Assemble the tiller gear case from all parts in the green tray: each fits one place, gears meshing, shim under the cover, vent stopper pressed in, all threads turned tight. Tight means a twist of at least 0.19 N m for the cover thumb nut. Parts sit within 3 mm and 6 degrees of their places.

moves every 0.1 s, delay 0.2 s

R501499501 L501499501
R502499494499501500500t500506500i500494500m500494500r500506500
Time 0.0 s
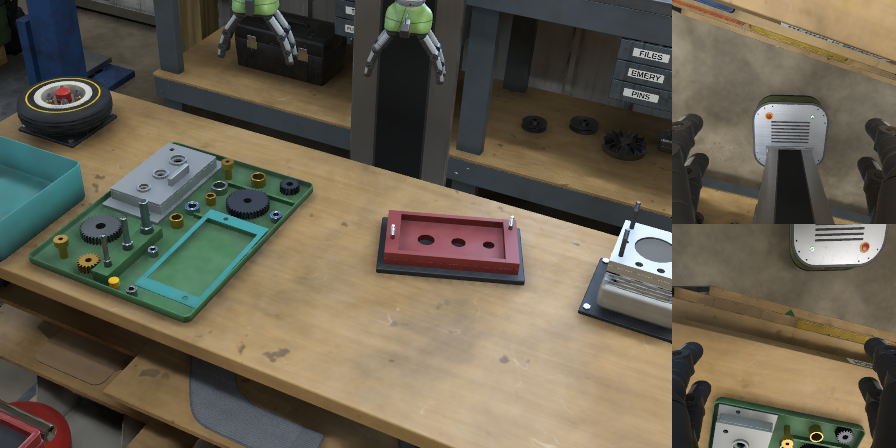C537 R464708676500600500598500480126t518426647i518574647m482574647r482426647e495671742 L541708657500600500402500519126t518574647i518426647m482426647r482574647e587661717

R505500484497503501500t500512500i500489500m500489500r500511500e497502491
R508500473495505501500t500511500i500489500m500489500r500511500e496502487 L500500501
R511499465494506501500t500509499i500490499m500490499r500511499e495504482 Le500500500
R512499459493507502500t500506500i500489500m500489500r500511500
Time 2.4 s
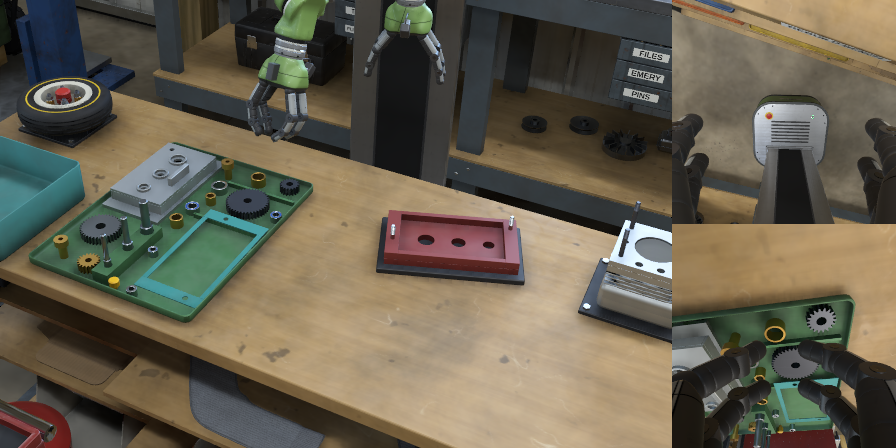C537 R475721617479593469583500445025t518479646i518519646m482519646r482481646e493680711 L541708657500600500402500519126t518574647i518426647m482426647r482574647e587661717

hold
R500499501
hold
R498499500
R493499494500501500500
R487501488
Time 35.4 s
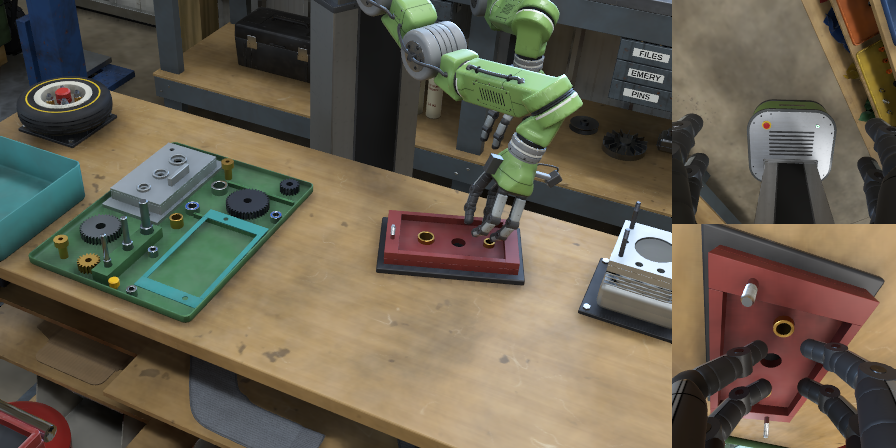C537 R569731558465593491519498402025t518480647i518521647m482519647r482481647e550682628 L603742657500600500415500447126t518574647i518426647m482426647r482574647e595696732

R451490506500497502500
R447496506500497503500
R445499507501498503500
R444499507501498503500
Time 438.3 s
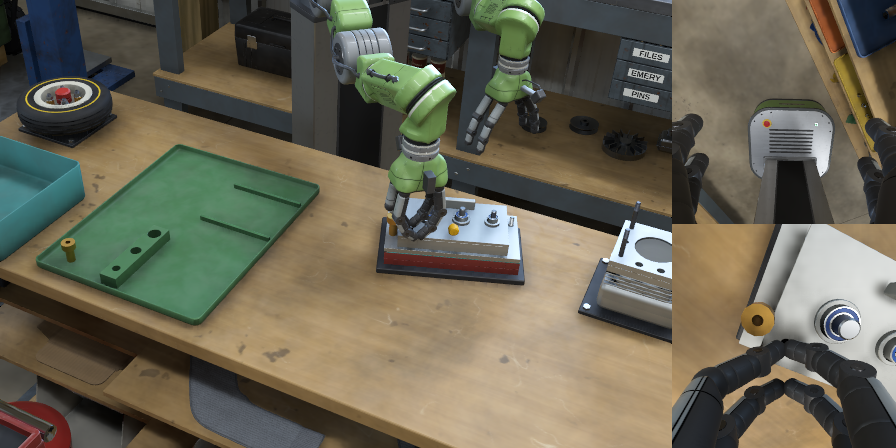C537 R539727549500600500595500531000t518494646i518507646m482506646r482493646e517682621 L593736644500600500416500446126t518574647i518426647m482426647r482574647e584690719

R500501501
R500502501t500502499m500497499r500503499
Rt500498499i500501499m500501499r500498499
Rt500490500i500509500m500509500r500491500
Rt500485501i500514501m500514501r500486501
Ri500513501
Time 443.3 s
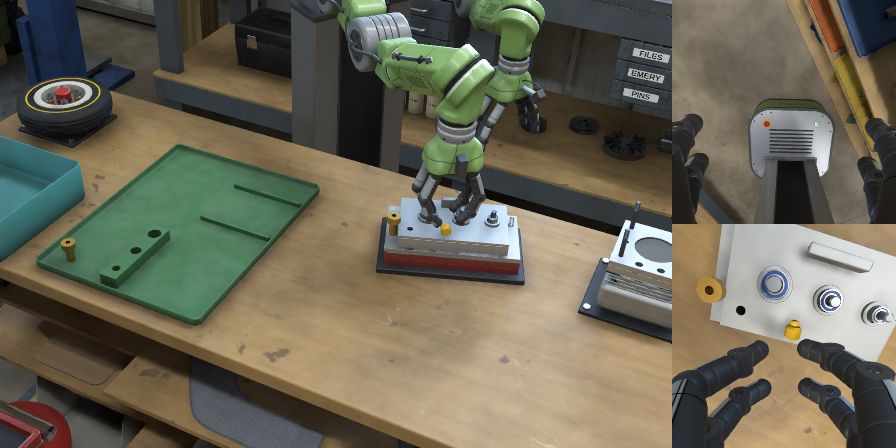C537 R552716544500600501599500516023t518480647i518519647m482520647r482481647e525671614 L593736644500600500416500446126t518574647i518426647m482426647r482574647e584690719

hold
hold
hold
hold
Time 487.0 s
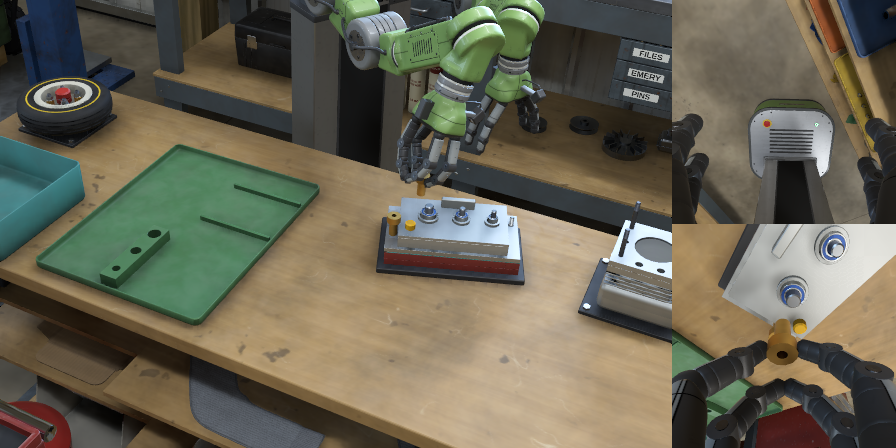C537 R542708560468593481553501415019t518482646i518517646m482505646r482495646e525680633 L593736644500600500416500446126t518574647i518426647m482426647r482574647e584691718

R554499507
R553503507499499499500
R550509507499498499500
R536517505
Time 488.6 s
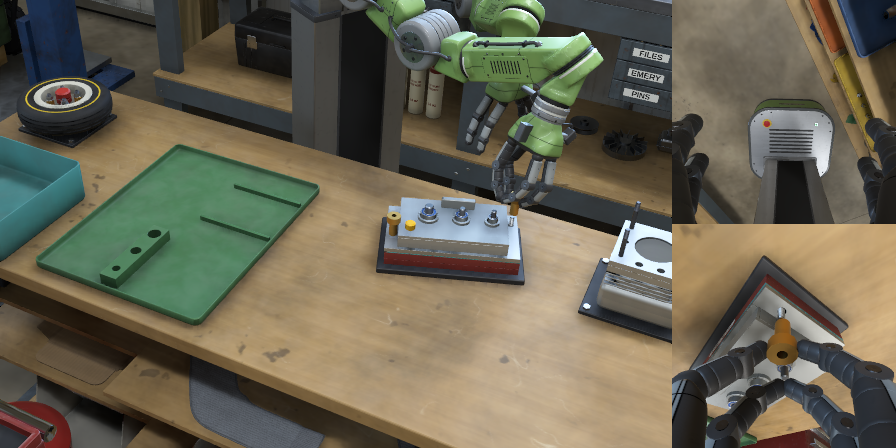C537 R582720563469593479555500417019t518482646i518517646m482505646r482495646e547677629 L593736644500600500416500446126t518574647i518426647m482426647r482574647e584691718

R499505501
R499504502
R499504502
hold
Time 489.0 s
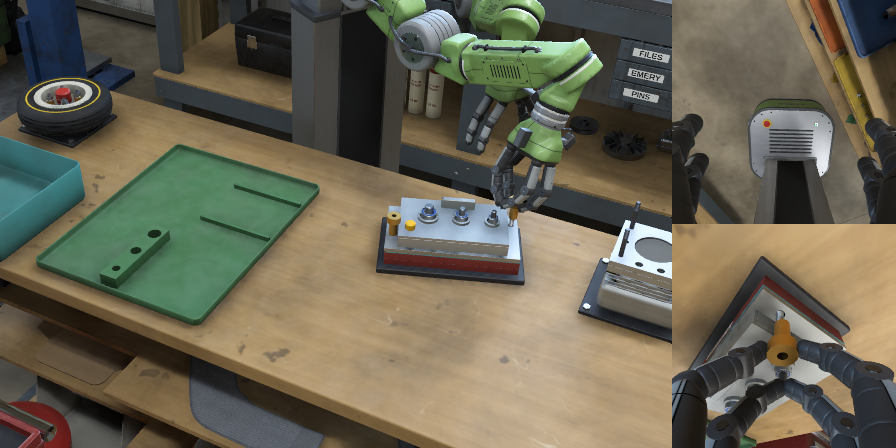C537 R581722563469593480555500417019t518482646i518517646m482505646r482495646e547677629 L593736644500600500416500446126t518574647i518426647m482426647r482574647e584691718

hold
R500501502
R500499502
R499499503
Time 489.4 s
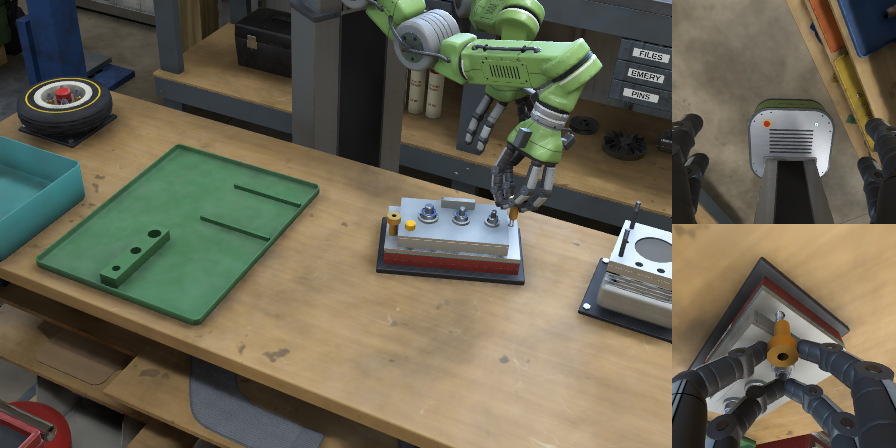C537 R582722562469593480555500417019t518482646i518517646m482505646r482495646e547677629 L593736644500600500416500446126t518574647i518426647m482426647r482574647e584691718

hold
R497499502
R497500501
R498500500
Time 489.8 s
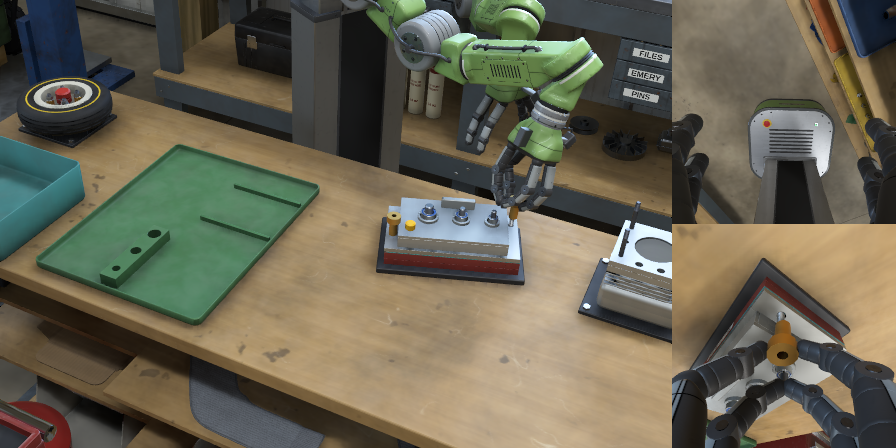C537 R582722563469593480555500417019t518482646i518517646m482505646r482495646e547677629 L593736644500600500416500446126t518574647i518426647m482426647r482574647e584691718

R499499499
R500498499
R501499500
hold
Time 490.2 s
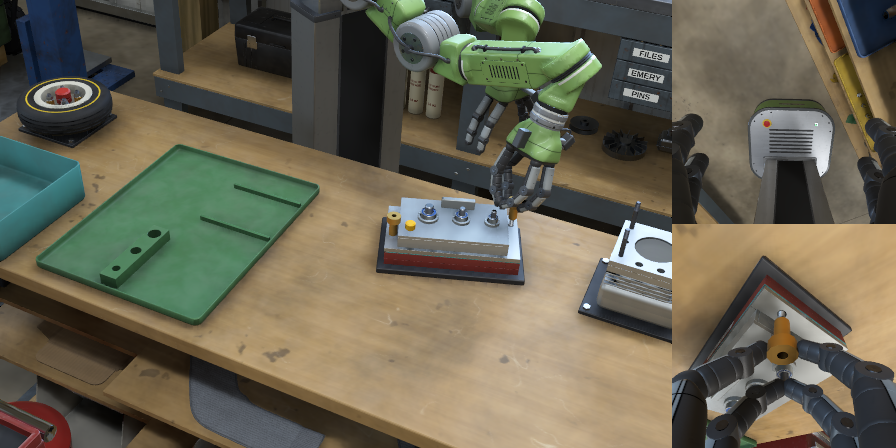C537 R581722563469593480555501417019t518482646i518517646m482505646r482495646e547678629 L593736644500600500416500446126t518574647i518426647m482426647r482574647e584691718

R501499502
hold
R500499502
R499499501
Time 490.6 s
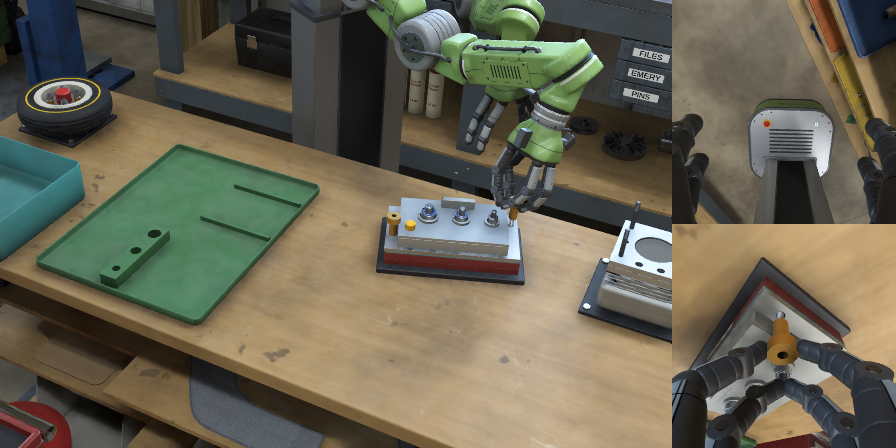C537 R582722563469593480555501417019t518482646i518517646m482505646r482495646e547677629 L593736644500600500416500446126t518574647i518426647m482426647r482574647e584691718

R498500501
R498501500
R499503500
hold
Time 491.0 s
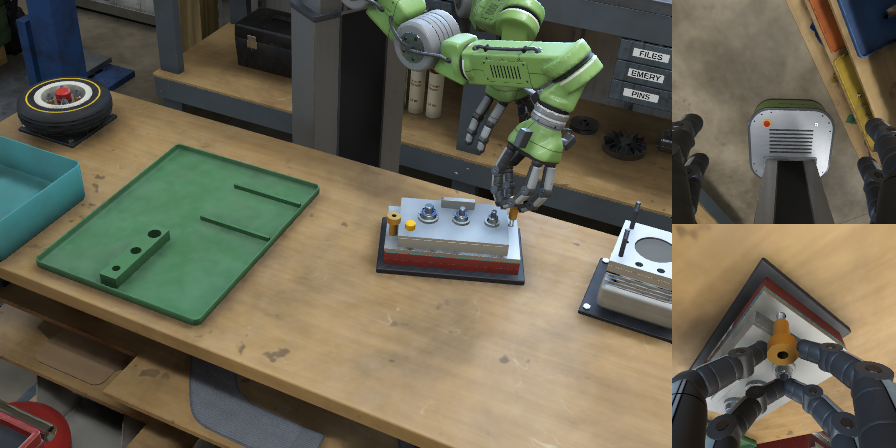C537 R582722563469593480555501417019t518482646i518517646m482505646r482495646e547677629 L593736644500600500416500446126t518574647i518426647m482426647r482574647e584691718

R499500501
Rt500513495i500485494
hold
hold
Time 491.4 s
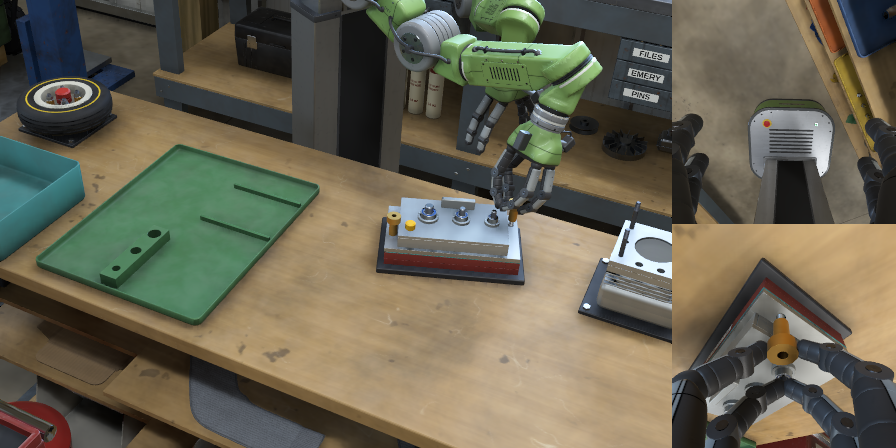C537 R581723563469593480555501417019t518482646i518517646m482505646r482495646e547678629 L593736644500600500416500446126t518574647i518426647m482426647r482574647e584691718

hold
R499499501
R498499500
hold
hold
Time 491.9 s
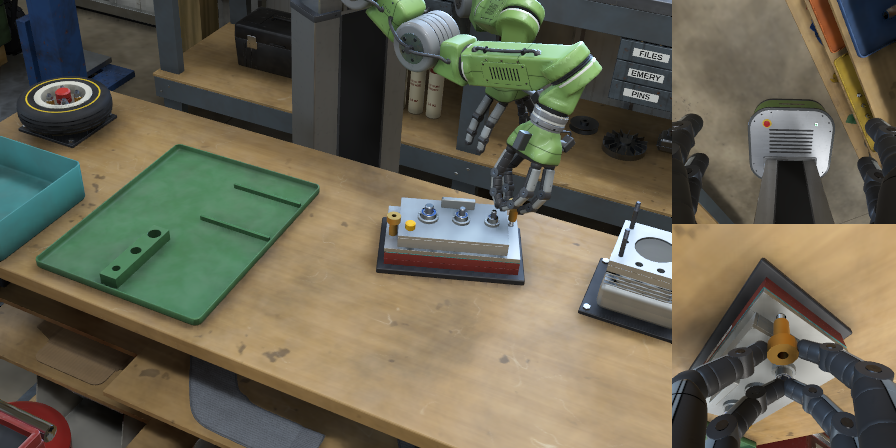C537 R581723563469593480555501417019t518482646i518517646m482505646r482495646e547678629 L593736644500600500416500446126t518574647i518426647m482426647r482574647e584691718

hold
R500501501
R500503501
R499503501
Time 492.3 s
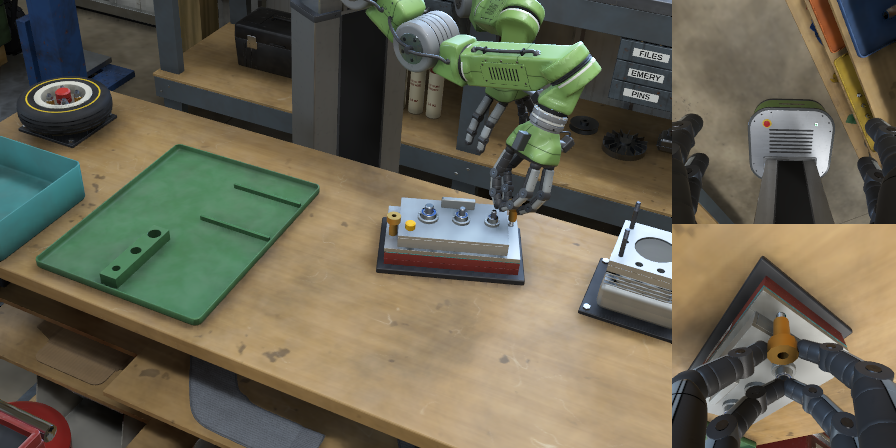C537 R581723562469593480555501417019t518482646i518517646m482505646r482495646e547678629 L593736644500600500416500446126t518574647i518426647m482426647r482574647e584691718

R499502501t500509497i500488496m500486493r500514493
Rt500503499i500496499m500495498r500505498
Rt500499500i500501500m500501500r500499500
Ri500502500m500501500r500499500
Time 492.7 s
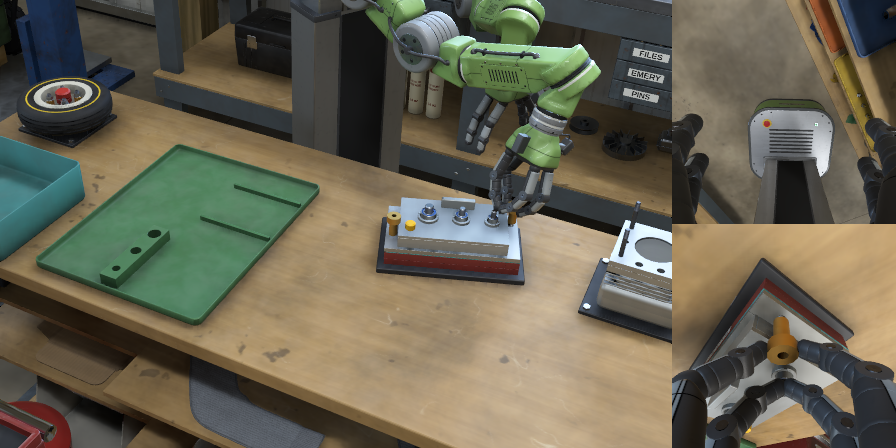C537 R581725563469593480555501417020t518481646i518517646m482505646r482495646e547678629 L593736644500600500416500446126t518574647i518426647m482426647r482574647e584691718

Rt500499500i500503500m500502500r500498500
Rt500499500i500503500m500502500r500498500
Rt500495500i500506501m500507500r500493500
Rt500494500m500512500r500488500
Ri500502500m500513500r500487500
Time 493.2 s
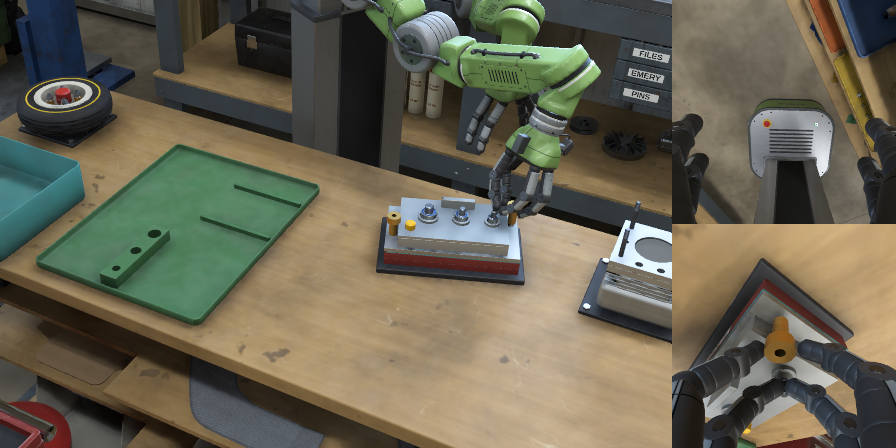C537 R581725563469593480555501417025t518478646i518519646m482508647r482492647e547678629 L593736644500600500416500446126t518574647i518426647m482426647r482574647e584691718

Rt500499500
Rt500503500
Rt500504500
Rt500504500
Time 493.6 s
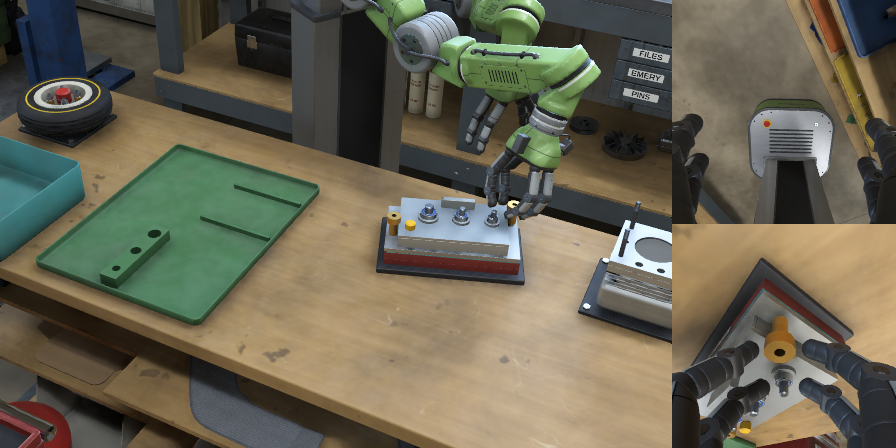C537 R581725563469593480555501417034t518473646i518523646m482521647r482479647e546678629 L593736644500600500416500446126t518574647i518426647m482426647r482574647e584691718

hold
hold
R501499502504500494500
R502499504508500488500t500502500i500498500m500497500r500503500
R502499504510500486500t500505500i500496500m500494500r500506500
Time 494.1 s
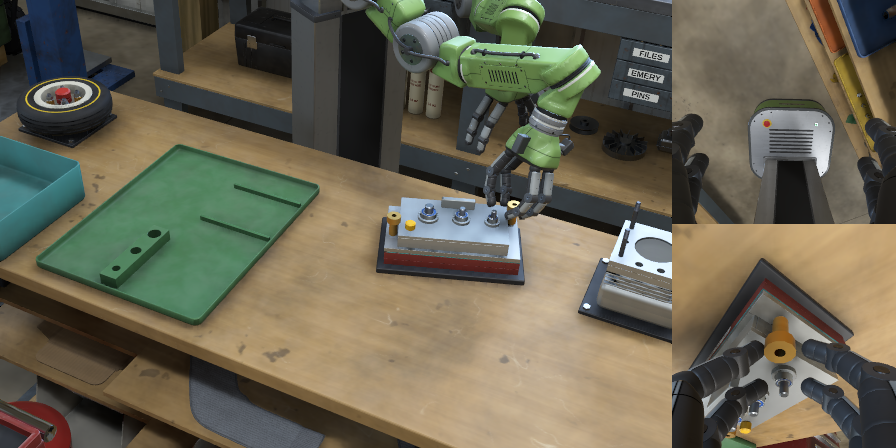C537 R581725563469593480555501417029t518477646i518522646m482522647r482478647e546678629 L593736644500600500416500446126t518574647i518426647m482426647r482574647e584691718

R502500504510500486500
R502500504510500485500t500505500i500496500
R503500505510496486500t500502499i500498499m500496498r500504498
R502499503507475492500t500508497i500488496m500487495r500513495
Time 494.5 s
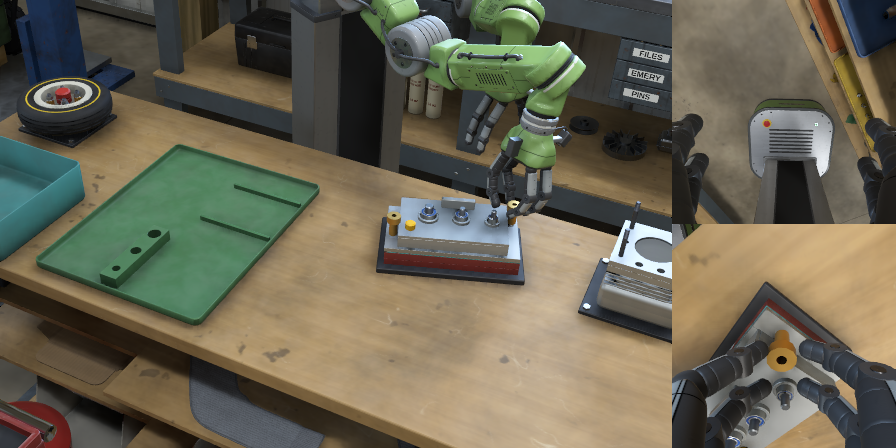C537 R583725564484598490555501417024t518480647i518520646m482519647r482481647e542680627 L593736644500600500416500446126t518574647i518426647m482426647r482574647e584691718

R500499502503453497500t500501500i500499500m500499500r500501500
R499499502500442499500t500502500i500497500m500498500r500502500
R499499501500439500500t500497502i500504503m500506503r500494503
R500499501500439501500i500502501
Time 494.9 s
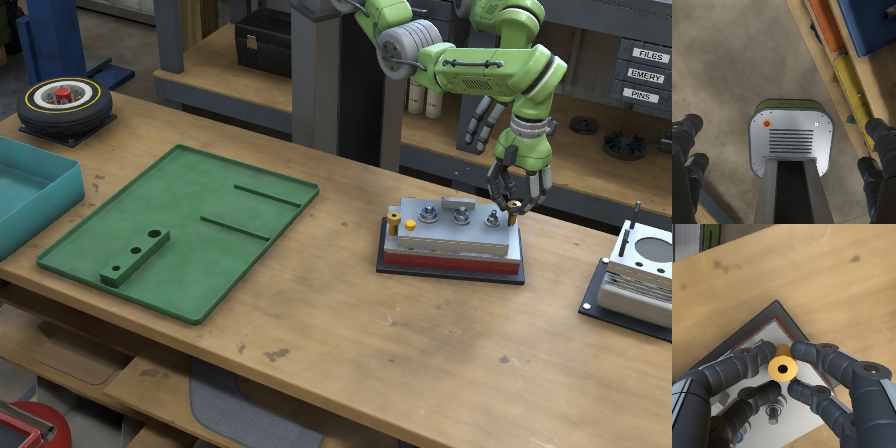C537 R584725565500600500580500440009t518487645i518512644m482510644r482490644e539680625 L593736644500600500416500446126t518574647i518426647m482426647r482574647e584691718

R500499501500439500500i500502501m500504501r500496501
R499499501500439500500
R499499501500439500500
R499500501500438500500
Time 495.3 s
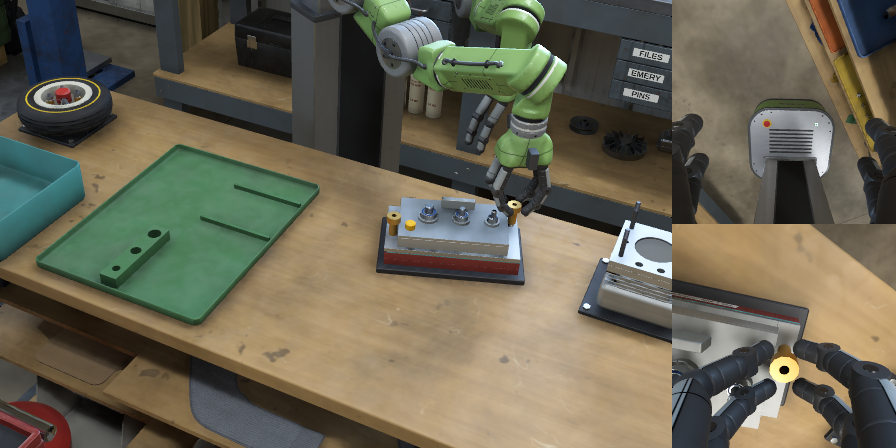C537 R585725565500600500597500523015t518484647i518516646m482515647r482485647e538679625 L593736644500600500416500446126t518574647i518426647m482426647r482574647e584691718

R500499501499438500500
R499499501499439500500
R499499502500439500500
R499499501500439500500
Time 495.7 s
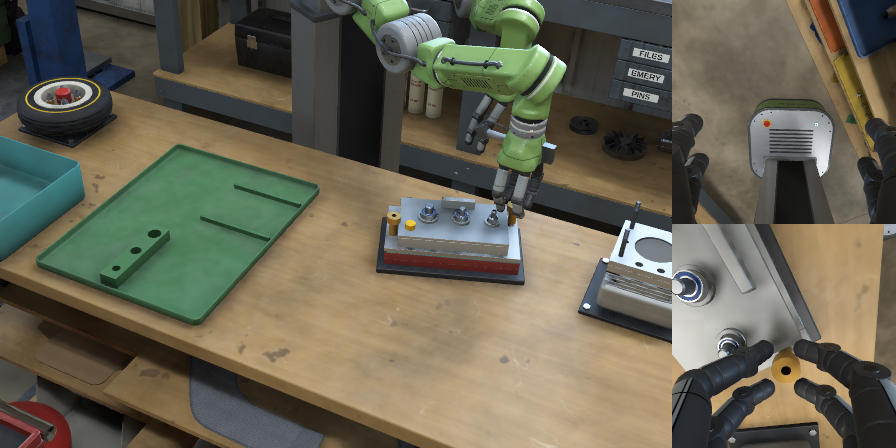C537 R584725565500600500544500590016t518484647i518516647m482516647r482484647e538677626 L593736644500600500416500446126t518574647i518426647m482426647r482574647e584691718

R500499501500439500500
R500499501499439500500
R500499501499439500500
R499499501500439500500
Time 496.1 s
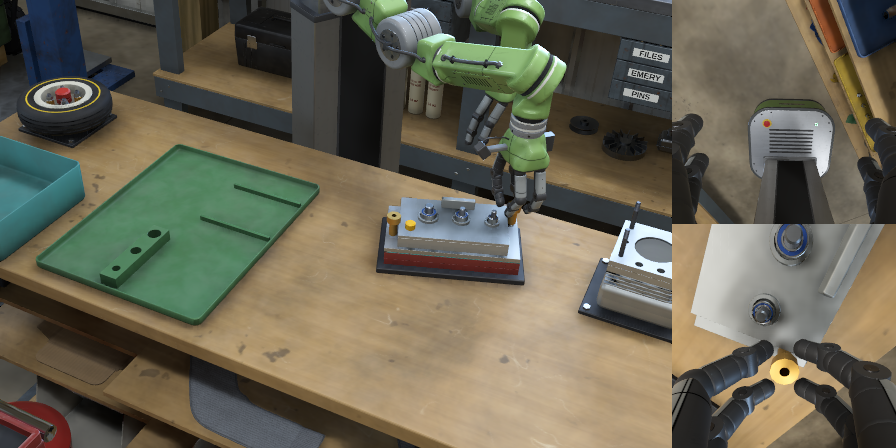C537 R584725565500600500469500595016t518484647i518516647m482516647r482484647e538675626 L593736644500600500416500446126t518574647i518426647m482426647r482574647e584691718

R499499501500439500500
R499499501500439500500
R499499501500439500500
R500499501500439500500
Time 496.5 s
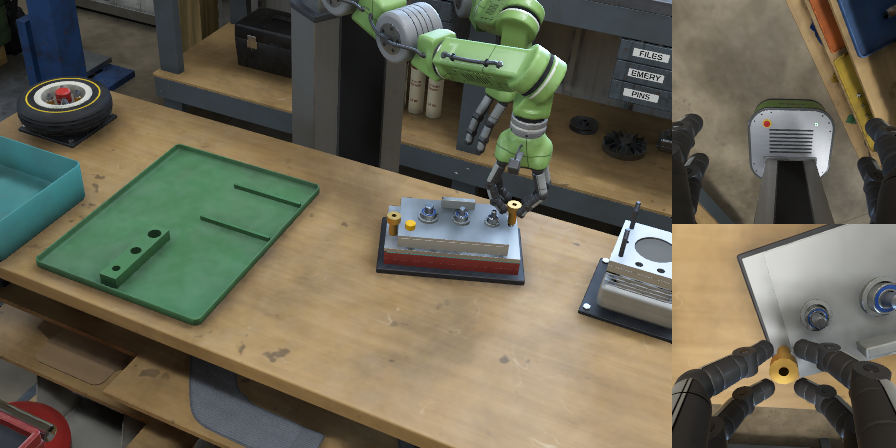C537 R584725565500600500404500526016t518484647i518516647m482516647r482484647e538672626 L593736644500600500416500446126t518574647i518426647m482426647r482574647e584691718

R500499501500439500500
R499499501500439500500
R499499501500443499500t500503500i500497500m500497500r500503500
R499501501500463499500t500505500i500495500m500495500r500505500
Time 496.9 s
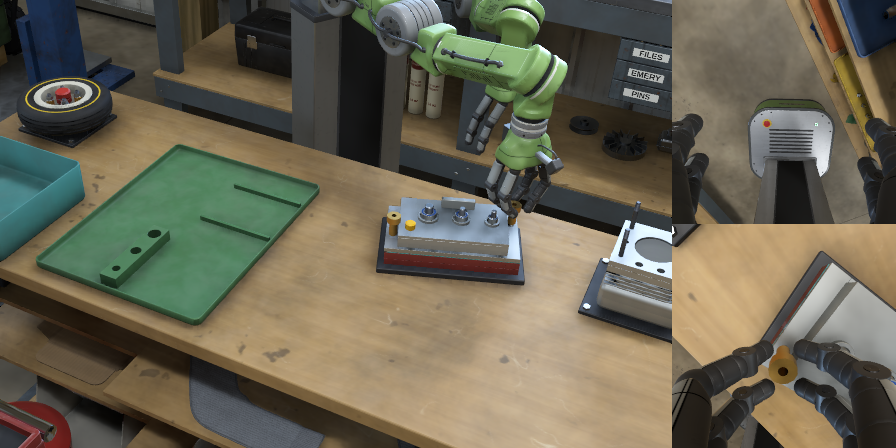C537 R584725565500600500418500442016t518484647i518516647m482516647r482484647e538669626 L593736644500600500416500446126t518574647i518426647m482426647r482574647e584691718

R499502501t500505500i500495500r500505500
R499501501500498500500t500505500i500495500m500495500r500505500
R498500501t500505500i500495500m500495500r500505500
R497499502t500505500i500495500m500495500r500505500
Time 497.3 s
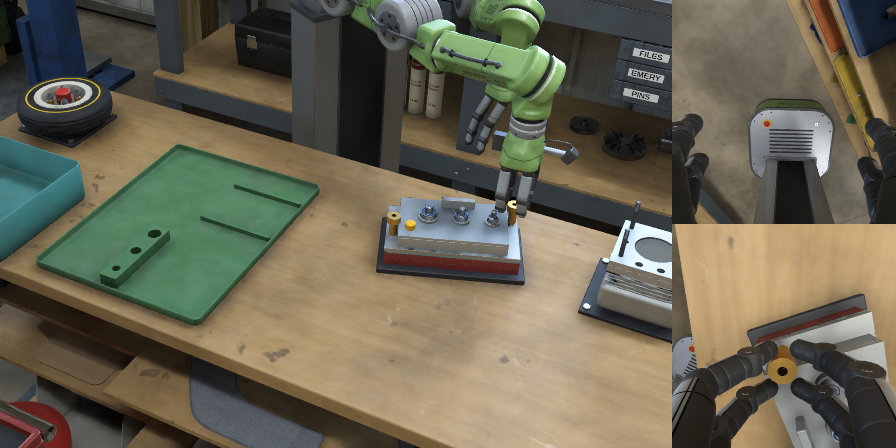C537 R584726565500600500461500408008t518489647i518512647m482512647r482488647e537667627 L593736644500600500416500446126t518574647i518426647m482426647r482574647e584691718

R496499502t500505500i500495500m500495500r500505500
R497499502t500507497i500491496m500492496r500508496
Rt500518489i500474484m500476485r500524485
Rt499528480i500461470m500463472r500537472
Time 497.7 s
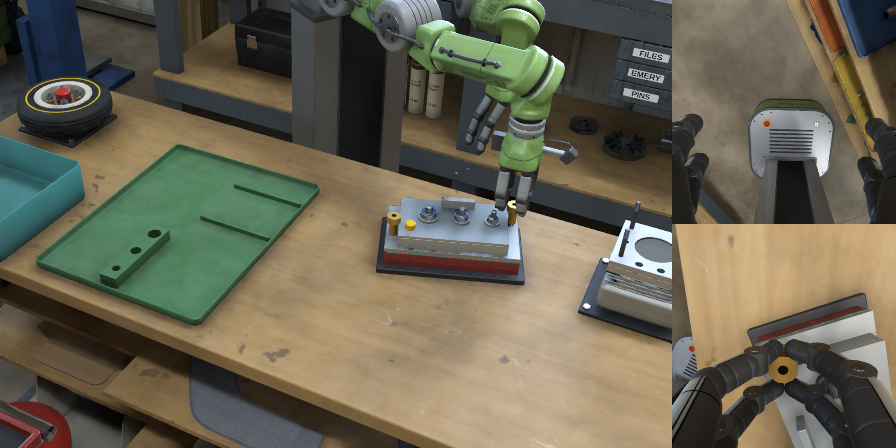C537 R584726566500600500460500408000t519492648i518509648m482507647r482493647e537667627 L593736644500600500416500446126t518574647i518426647m482426647r482574647e584691718

Rt499529479i500459467m500461469r500539469
R497499502500504500500t499528481i500460468m500461469r500539469
R497499503500525500500
R498499504500547500500i500459468
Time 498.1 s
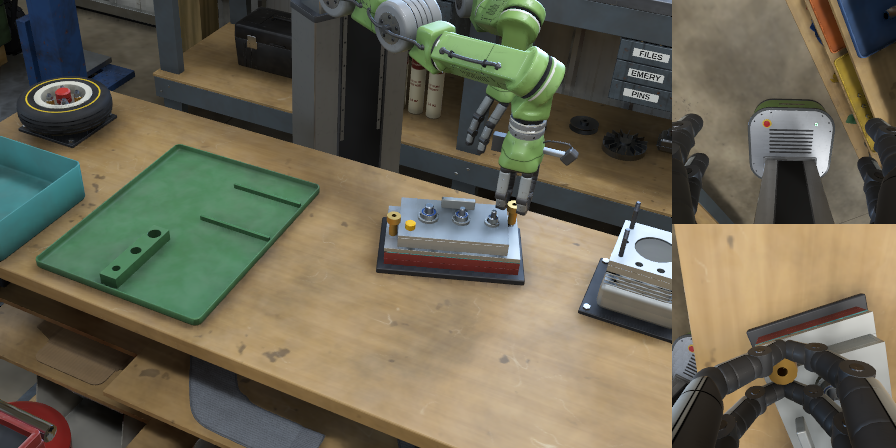C537 R584726565500600500460500408000t519497645i518505645m482505645r482495645e537668627 L593736644500600500416500446126t518574647i518426647m482426647r482574647e584691719

R499499504500559500500t499526482
R499499503500562500500
R499499503500563500500
R500499503500563500500
